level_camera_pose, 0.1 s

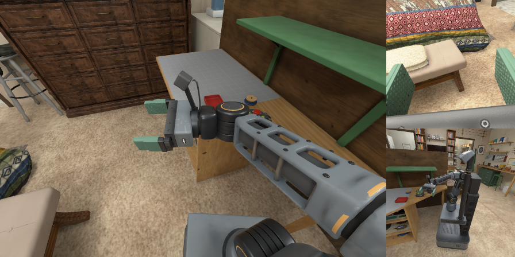R -104 244 244, -100 7 2, 2 -10 99, 94. Base. Camera 504, 0 73 69, 100 0 0
R474561311400507502502490599094 B500500500

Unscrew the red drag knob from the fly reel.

B508500480
